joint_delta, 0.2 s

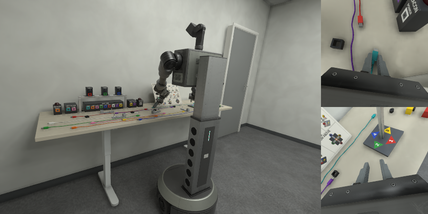R joints 50 51 -105 132 13 -107 118, 410 -327 101, 57 -44 -70, -64 -77 -4, 31. L joints 46 -12 -55 41 -5 -102 128, 591 87 17, 11 62 -78, 98 -18 0, 16. Torso joints 818. Base. Camera -923 872 429, 84 -48 -23, -48 -87 6

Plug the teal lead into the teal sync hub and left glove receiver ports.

R500498500501499497501500 L481543503610492459494484 B500500500
